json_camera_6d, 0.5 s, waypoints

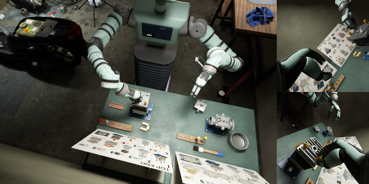R -19 41 840, 1 46 89, 98 18 -11, 8, tips 13 28 105, 20 50 105, 5 47 105. L 273 6 815, -22 74 63, 46 -49 74, 37, tips 12 -14 105, 17 -64 105, 4 -64 106. Base. Camera 969, -1 -46 -89
{"right": {"position": [-0.019, 0.041, 0.840], "rotation": [0.207, -0.868, 0.451, 0.978, 0.178, -0.106], "gripper": 0.008, "thumb": [0.013, 0.028, 0.105], "index": [0.020, 0.050, 0.105], "middle": [0.005, 0.047, 0.105]}, "left": {"position": [0.273, 0.006, 0.815], "rotation": [-0.859, -0.453, 0.239, 0.463, -0.491, 0.738], "gripper": 0.037, "thumb": [0.012, -0.014, 0.105], "index": [0.017, -0.064, 0.105], "middle": [0.004, -0.064, 0.106]}, "base": [0.000, 0.000, 0.000]}

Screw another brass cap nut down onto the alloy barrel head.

{"right": {"position": [-0.020, 0.040, 0.840], "rotation": [0.962, -0.245, 0.122, 0.274, 0.854, -0.443], "gripper": 0.000, "thumb": [0.014, 0.041, 0.100], "index": [0.019, 0.044, 0.103], "middle": [0.004, 0.041, 0.102]}, "left": {"position": [0.271, 0.004, 0.814], "rotation": [-0.859, -0.452, 0.241, 0.465, -0.490, 0.738], "gripper": 0.038, "thumb": [0.012, -0.014, 0.105], "index": [0.017, -0.064, 0.105], "middle": [0.004, -0.063, 0.105]}, "base": [0.000, -0.001, 0.001]}
